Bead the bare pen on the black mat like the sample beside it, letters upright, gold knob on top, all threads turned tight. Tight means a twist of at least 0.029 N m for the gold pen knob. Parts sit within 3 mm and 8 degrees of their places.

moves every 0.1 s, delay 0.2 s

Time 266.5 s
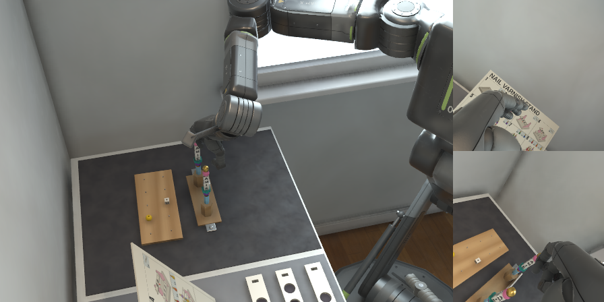C545 R491720466500600500444500583029t516517607i516577607m506544574r490541566l479540559e515662521 L559676348436517574576499566096t515512623i521394624m504394625r487393622l472396602e667713356

R512474502500486500500
R510481502500490500500
R506488501500494500500
hold
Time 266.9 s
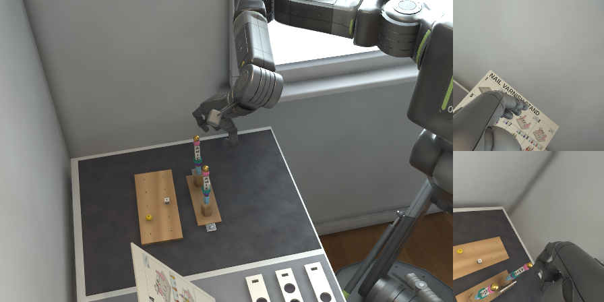C545 R496708468500600500427500568029t516516607i516578607m506544574r490541566l479540559e517658528 L559676349436517574576499566096t515512623i521394624m504394625r487393622l472396602e667713356

R501498500
R501499500
R501499500500500500500
hold
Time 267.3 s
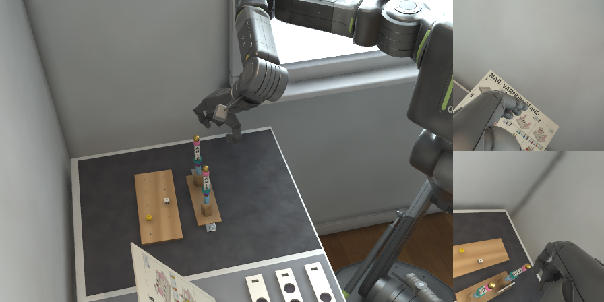C545 R497706468500600500425500566029t516516607i516578607m506544574r490541566l479540559e518657529 L559676349436517574576499566096t515512623i521394624m504394625r487393622l472396602e667713356

hold
hold
hold
hold
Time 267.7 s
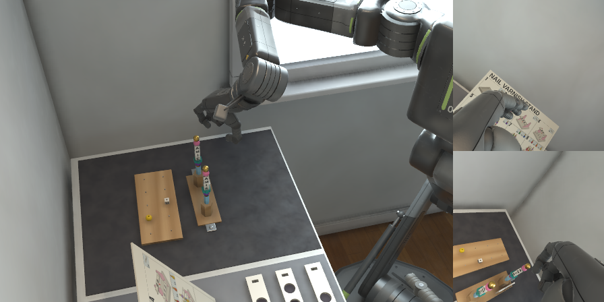C545 R497706468500600500424500566029t516516607i516578607m506544574r490541566l479540559e518657529 L559676349436517574576499566096t515512623i521394624m504394625r487393622l472396602e667713356

hold
hold
hold
hold
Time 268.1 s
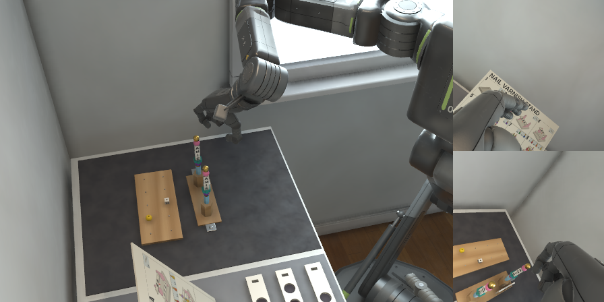C545 R497706468500600500424500566029t516516607i516578607m506544574r490541566l479540559e518657529 L559676349436517574576499566096t515512623i521394624m504394625r487393622l472396602e667713356

done
